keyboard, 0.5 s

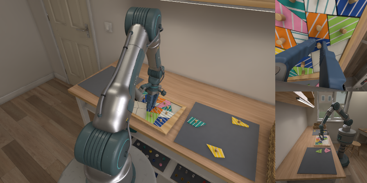R 68 713 746, -12 99 -12, -70 -17 -69, 17. Base. Camera 1580, 0 62 78, 100 1 0

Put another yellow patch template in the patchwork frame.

> d17 r38 s21 z5
